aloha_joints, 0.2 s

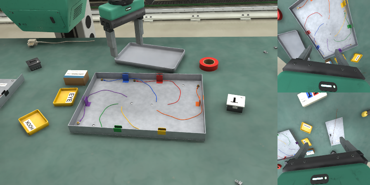R joints 109 1 -88 74 -72 97 -105, 567 113 219, 0 0 -100, 0 -100 0, 110. L joints 5 121 -5 118 117 -76 79, 420 479 165, 1 1 -100, 84 -54 0, 80. Torso joints 536. Camera 1012 694 490, -75 -25 -61, -25 96 -8
[0.090, 2.115, -0.093, 2.063, 2.049, -1.327, 1.382, 0.73, 1.903, 0.018, -1.537, 1.296, -1.261, 1.695, -1.838, 1.00, 0.536]

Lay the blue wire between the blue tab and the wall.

[0.062, 2.139, -0.026, 2.020, 2.095, -1.363, 1.369, 0.73, 1.903, 0.018, -1.537, 1.297, -1.261, 1.695, -1.837, 1.00, 0.536]
